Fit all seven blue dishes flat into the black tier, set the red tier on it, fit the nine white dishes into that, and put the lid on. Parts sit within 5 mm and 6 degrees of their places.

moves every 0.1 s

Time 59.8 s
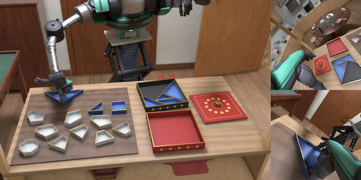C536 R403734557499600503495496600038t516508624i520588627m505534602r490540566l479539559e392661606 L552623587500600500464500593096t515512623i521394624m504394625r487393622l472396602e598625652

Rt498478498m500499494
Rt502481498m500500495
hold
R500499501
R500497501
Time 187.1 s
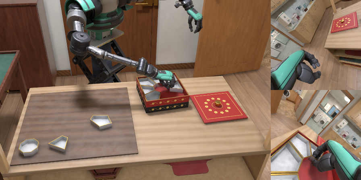C536 R548726568529596505594471519000t515540623i523552625m507553625r490543556l478541551e433659567 L594687668500600500422500562013t515467624i524440625m507439625r490460566l478461560e550657763

hold
R501499500m499491496
hold
R501499500
hold
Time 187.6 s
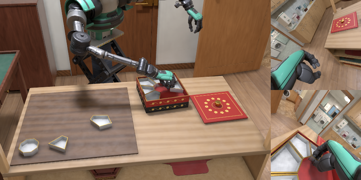C536 R548726568529596505594471519000t514540623i523552625m506553625r490543556l478541551e433659567 L594687668500600500422500562013t515467624i524440625m507439625r490460566l478461560e550657763

hold
R500500500
Rt501509497i499495498m500495497
Rt500501500i500499500m500499500
Rt500499500i500501500m500501500
Rt500499500i500502500m500502500
Rt500498500i500502500m500502500
Rt500498500i500503500m500503500
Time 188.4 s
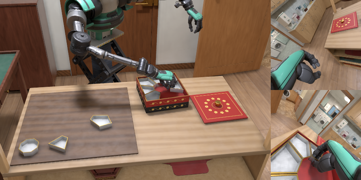C536 R548726568529596505594471519003t514537624i523554625m506555625r490543556l478541551e434659567 L594687668500600500422500562013t515467624i524440625m507439625r490460566l478461560e550657763

Rt500497500i500503500m500503500
Ri500504500m500505500r500498502l501499502
Rt501498500r500498506l501498505
Ri501503500r500500505l500499504
R500495500r500500503l500499502
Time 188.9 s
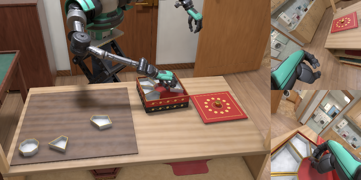C536 R548726568529596505594471519011t515534624i523559625m506560625r490541560l479540555e434659567 L594687668500600500422500562013t515467624i524440625m507439625r490460566l478461560e550657763

R500487500r500500502l500500502e499489498
R496476498t500499501r500500502
R490468495500502500500r500500502
R477471489500504500500r500500502l501500502
R461484481500506499500r500500502
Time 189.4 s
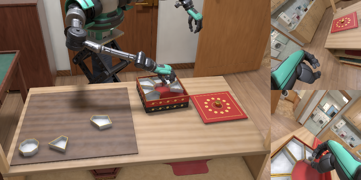C536 R544715565529596504594471517013t515533625i524561625m506561625r490541564l478539558e428651565 L594687668500600500422500562013t515467624i524440625m507439625r490460566l478461560e550657763

R450495475501507499500r500500502e450493499
R447500473501508499500l500500501
R448499473501509499500r500499501
R447501474500509500500
R448500474500508500500
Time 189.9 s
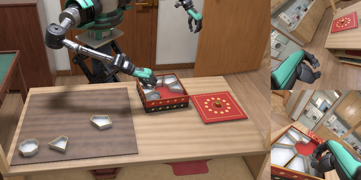C536 R521714553531595501595469504013t515533625i524561625m506561625r490540566l478539559e402650567 L594687668500600500422500562013t515467624i524440625m507439625r490460566l478461560e550657763

R448500473500508500500
R448500473501508500500
R448500473500508499500
R448500473500508499500
R448500473500508500500
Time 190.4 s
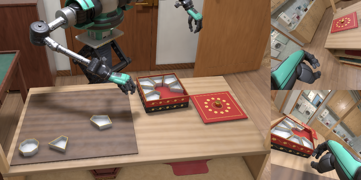C536 R491714537532595496594467488013t515533625i524561625m506561625r490540566l478539559e381649575 L594687668500600500422500562013t515467624i524440625m507439625r490460566l478461560e550657763

R448500473500509500500
R448501473500509499500e474501520 Le500501500
R447501473500508499500
R448500473500508499500
R448501473500508500500
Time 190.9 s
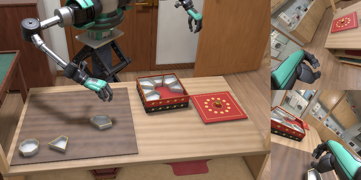C536 R467714524533594491591466476013t515533625i524561625m506561625r490540566l478539559e368649586 L594687668500600500422500562013t515467624i524440625m507439625r490460566l478461560e550657763

R448503473500509500500
R458511478500507500500
R474524487500504499500
R490530494
R498526498500501500500
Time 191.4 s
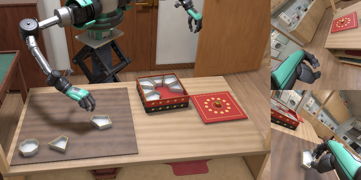C536 R446720514533594488587465466013t515533625i524561625m506561625r490540566l478539559e365652589 L594686668500600500422500562013t515467624i524440625m507439625r490460566l478461560e550657763

R500516499
hold
hold
hold
R501504501
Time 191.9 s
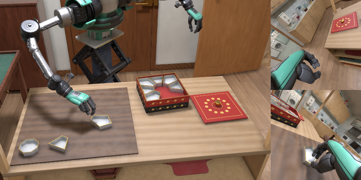C536 R446726513533594487587465465013t515533625i524561625m506561625r490540566l478539559e367653588 L594687668500600500422500562013t515467624i524440625m507439625r490460566l478461560e550657763

R503510501500499500500
R504517500
R503521500
R502518500
R501511501
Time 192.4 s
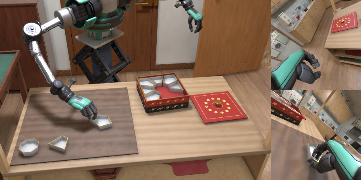C536 R447733514533594488587465466013t515533625i524561625m506561625r490540566l478539559e369656585 L594687668500600500422500562013t515467624i524440625m507439625r490460566l478461560e550657763

R500505501
hold
hold
Rt500504500i500498501m500497500
Rt500506500i500496501m500495500
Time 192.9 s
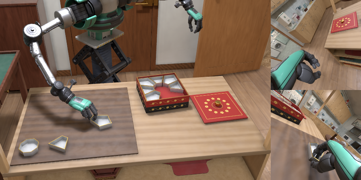C536 R448735514533594487587465466010t515535625i524560626m506559625r490540566l478539559e369657585 L594687668500600500422500562013t515467624i524440625m507439625r490460566l478461560e550657763

Rt500506500i500495500m500495500
Rt500506500i500493500m500495500
Rt500500499i500493500m500495500
Rt500505499i499498499m500498499
R500499500t501512496i498496497m500497497r500500498l501500499
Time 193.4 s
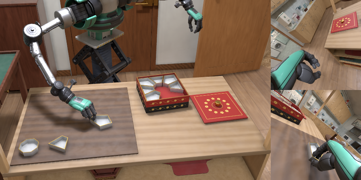C536 R448735514533594487587465466001t515538625i524553626m506554626r490540566l478539559e369657585 L594687668500600500422500562013t515467624i524440625m507439625r490460566l478461560e550657763

R499492500t502520493i498495496m500495496r500500497l501500497
R499482500t502517494m500493497r500500497
R499469500t501513495i499493497r500500497l501500497
R501459501m499492496r500500497
R507453504t501514494i498491497m499491495r500500497l500500498
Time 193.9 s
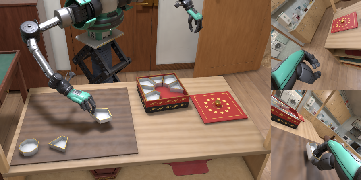C536 R448722514532594487587465466000t515541624i524555625m507555626r490540561l479539555e366654588 L594687668500600500422500562013t515467624i524440625m507439625r490460566l478461560e550657763

R516455508t502517494m499490495r500500497l500500498
R531470514500501500500t502519492i497490496m499489494l500500498
R544487520500503500500r500501498l500501498
R552497523500503500500r500501498
R551498523500503500500l500501499
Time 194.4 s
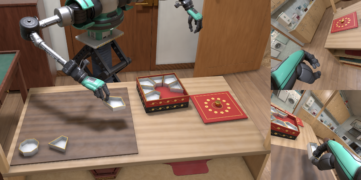C536 R467712523531594486587466463000t515541624i523555625m508555625r490541558l479540552e367648587 L594687668500600500422500562013t515467624i524440625m507439625r490460566l478461560e550657763

R546498521500503499500
R541499520r499501499l500501499
R539499519500502499500
R541499519500503500500
R545499520500503500500r500502499
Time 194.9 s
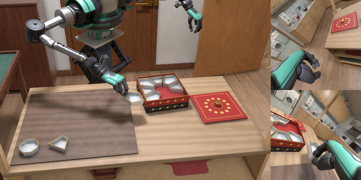C536 R489712533531594485585466459000t515541624i523555625m508555625r490541556l478542551e377648578 L594686668500600500422500562013t515467624i524440625m507439625r490460566l478461560e550657763

R548499521500503499500
R550499523500504499500
R551499523499504499500
R551499523499503500500
R551499523500503500500e546510485
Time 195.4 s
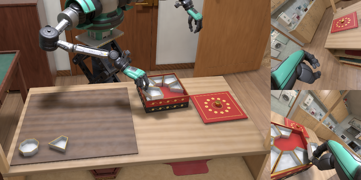C536 R515712545530594483582465455000t515541624i523555625m508555625r490543556l478542551e395654569 L594687668500600500422500562013t515467624i524440625m507439625r490460566l478461560e550657763

R551499523500503500500
R551498524499503499500
R549499523499503499500t502518493i499491497m498489494
R544500521500503499500
R537501517500503500500
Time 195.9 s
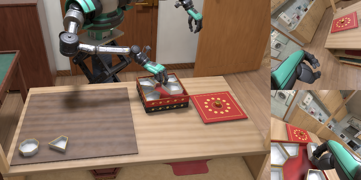C536 R540712556530594481579465450000t515541624i524555626m507555625r490543556l478542551e420660566 L594687668500600500422500562013t515467624i524440625m507439625r490460566l478461560e550657763

R524505512
R513508507
R504506502
R501502501
hold
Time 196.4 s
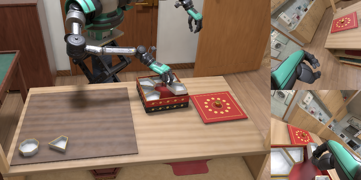C536 R545715559529594481579465450000t515541624i524554626m507555625r490543556l478542551e428663567 L594687668500600500422500562013t515467624i524440625m507439625r490460566l478461560e550657763

hold
R498503501498500497500e497501500
R496507502496500495500
R496510502497500496500
R499510501
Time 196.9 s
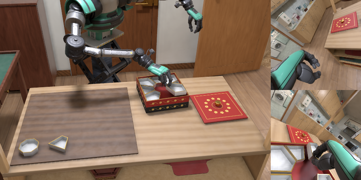C536 R544717559534591478577460451000t515541624i524554626m507555625r490543556l478542551e426664567 L594687668500600500422500562013t515467624i524440625m507439625r490460566l478461560e550657763

R500511500
R500513501
R500514501
R501513500
R504510500
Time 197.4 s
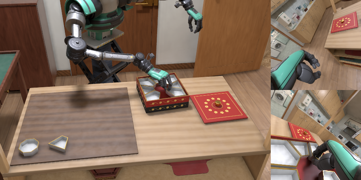C536 R545725559534591478577459451000t515541624i524554626m507555625r490543556l478542551e427668568 L594687668500600500422500562013t515467624i524440625m507439625r490460566l478461560e550657763

R507507501
R507504500
R503502500
hold
hold
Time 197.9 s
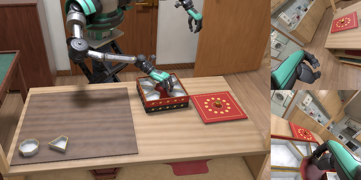C536 R547726560534591478577459451000t515541624i524554626m507555625r490543556l478542551e430669569 L594687668500600500422500562013t515467624i524440625m507439625r490460566l478461560e550657763

hold
R500500500t501509497i499496498m499494497
Rt500499500i500499500m500499500
Ri500501500m500501500
Rt500499500i500502500m500502500
Rt500499500i500502500m500502500
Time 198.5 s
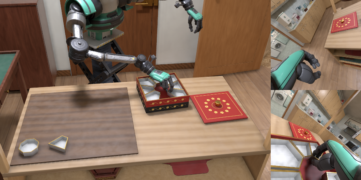C536 R547726560534591478577459451003t515539625i524556626m507557625r490543556l478542551e430669569 L594687668500600500422500562013t515467624i524440625m507439625r490460566l478461560e550657763

Rt500498500i500503500m500503500
Rt500494500i500505500m500504500r500499504l500499501
Ri499504500l501498505
Rr500498507l500499504
Rt500499500m499500500l500499503
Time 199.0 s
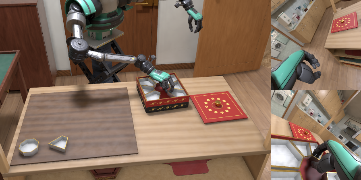C536 R547726560534591478577459451014t515533625i523561626m507561625r490541562l478540555e430669569 L594687668500600500422500562013t515467624i524440625m507439625r490460566l478461560e550657763

R499495500r500500503l500500502
R499487500i500499500r500500502
R497476498500501500500r500500502l501500502e496487496
R491468495500503500500e491483494
R479472488500507500500l500500502e482484494
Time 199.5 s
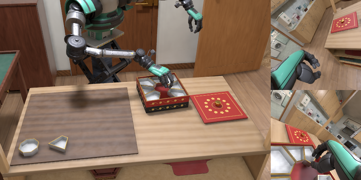C536 R544716558534591476576459449013t515533625i523561626m506561625r490541565l479540558e427665567 L594687668500600500422500562013t515467624i524440625m507439625r490460566l478461560e550657763

R464485479500511501500r500499501
R455495472501514501500
R451500470501516502500l501499501
R451500470501516501500
R452499470501516501500e469490502
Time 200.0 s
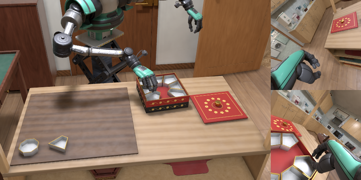C536 R521714543525592470560461431013t515533625i523560626m506561625r490540566l479539560e411661566 L594687668500600500422500563013t515467624i524440625m507439625r490460566l478461560e550658763

R452500470502516501500
R452499470502516502500
R451500470502516502500
R451500469501516501500
R452500469501515501500
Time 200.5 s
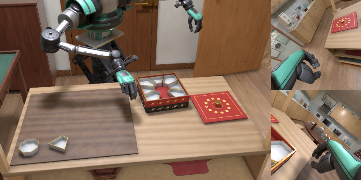C536 R495714527514593467539464415013t515533625i523560626m506561625r490540566l479539560e396657569 L594687668500600500422500562013t515467624i524440625m507439625r490460566l478461560e550658763

R452500470501515501500
R452500470501516501500
R452500470502516501500
R452500469502516500500
R451499469501516500500
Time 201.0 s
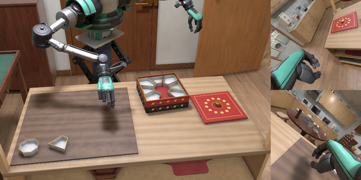C536 R470714511504594467514467407013t515533625i523560626m506561625r490540566l479539560e386652573 L594687668500600500422500562013t515467624i524440625m507439625r490460566l478461560e550658763

R451499469501516500500
R452499469502516501500
R452500470502515501500
R452500470501515500500
R451500469501516500500
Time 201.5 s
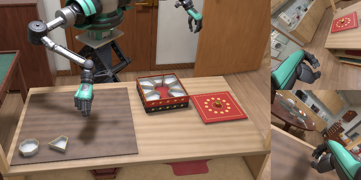C536 R444714495495595469488469406013t515533625i523560626m506561625r490540566l479539560e380649576 L594687668500600500422500562013t515467624i524440625m507439625r490460566l478461560e550658763

R452499469501516500500
R452500469501516500500
R452502470501516500500
R460511475502513500500
R476524485502507499500
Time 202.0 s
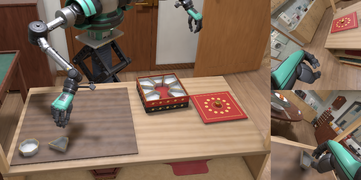C536 R423716482488596474465472411013t515533625i523560626m506561625r490540566l479539560e380650576 L594687668500600500422500562013t515467624i524440625m507439625r490460566l478461560e550658763

R491529494501503500500
R498525499
R501514500
R500506500
hold
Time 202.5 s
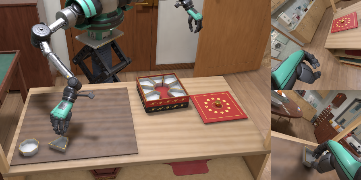C536 R420726480488596475463473411013t515533625i523560626m506561625r490540566l479539560e384653574 L594687668500600500422500562013t515467624i524440625m507439625r490460566l478461560e550658763

hold
hold
hold
R501499500
hold
R501499500
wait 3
R501504500
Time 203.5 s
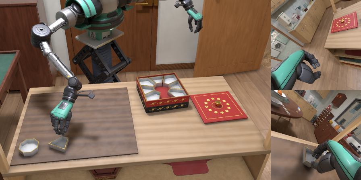C536 R420726480488596475463473411013t515533625i523560626m506561625r490540566l479539560e384653574 L594687668500600500422500562013t515467624i524440625m507439625r490460566l478461560e550658763

R501510500
R501517500
R501521500499500499500
R501518500
R500511500
